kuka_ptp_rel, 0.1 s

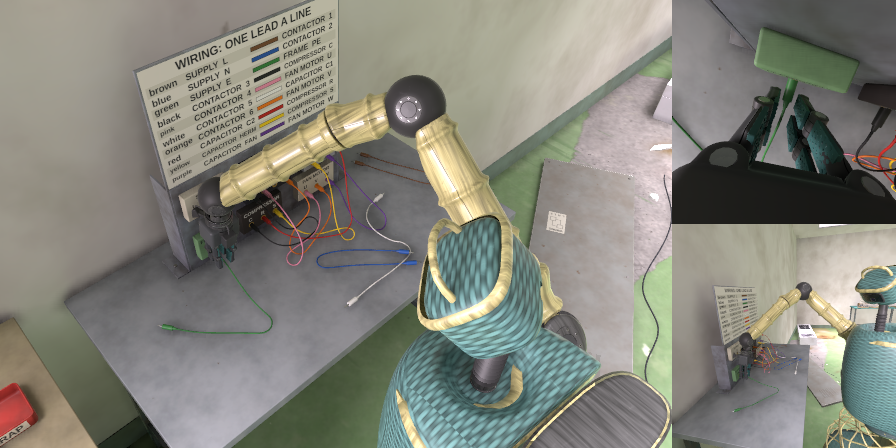R joints 135 0 40 93 -43 -48 53, 765 118 76, 18 2 -98, 8 -100 -1, 21. Torso joints 458. Base. Camera -189 483 1193, 55 -42 -72, -61 -79 0

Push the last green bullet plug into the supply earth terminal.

PTP_REL {A1 0.65, A2 0.14, A3 0.19, A4 0.45, A5 0.24, A6 -0.19, A7 0.07}
